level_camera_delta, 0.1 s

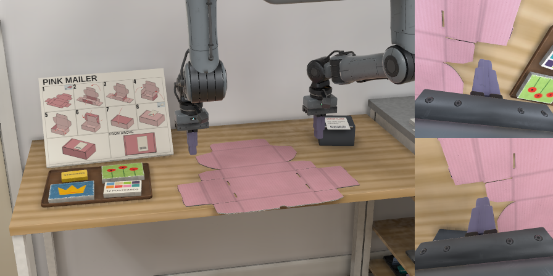R 331 729 1836, 0 100 0, -98 0 -22, 0. L -63 739 1755, 0 100 0, -98 0 -22, 0. Base. Camera 1585, -1 37 93, 100 2 0

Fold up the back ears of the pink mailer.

R506539519500500500501 L503531514500500500501 B500500500
